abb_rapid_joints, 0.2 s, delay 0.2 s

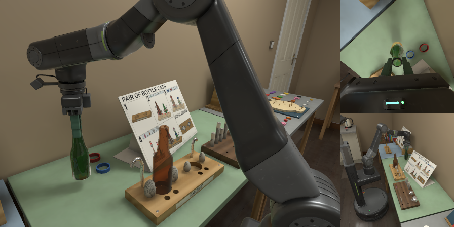R joints -11 42 61 0 77 -38, 653 47 199, 1 1 -100, 75 -66 0, 28. Torso joints 377. Base. Camera 124 390 483, 48 -80 -35, -85 -53 5
MoveAbsJ [-10.7,41.6,61.0,0.3,76.9,-38.1], vmax, fine, tool0;
g_MoveTo 27.6;
Set_torso [376.5];
Set_base [0.0,0.0,0.0];

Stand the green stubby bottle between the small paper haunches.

MoveAbsJ [-4.6,31.4,74.1,0.2,74.3,-44.2], vmax, fine, tool0;
g_MoveTo 0.0;
Set_base [-0.1,0.2,0.0];
